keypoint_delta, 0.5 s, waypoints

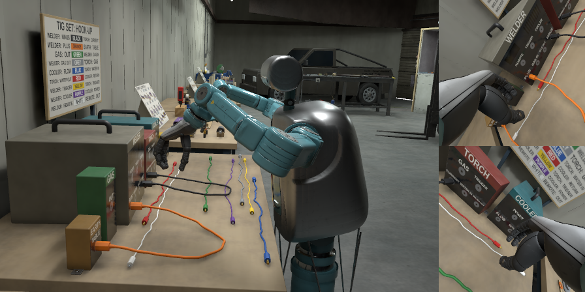R -97 341 1948, -2 100 6, -100 -2 6, 36, tips 15 22 124, 24 72 126, 6 72 125. L -123 311 1180, -4 99 -13, 95 0 -31, 36, tips 15 -21 125, 24 -72 126, 7 -72 125. Base. Camera 1324, 1 21 98, 100 -3 0

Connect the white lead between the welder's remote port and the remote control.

R500500500504500500495500500t501500500i500500500m500500500 L500500500504500499496500502t500500500i500500500m500500500 B500357503
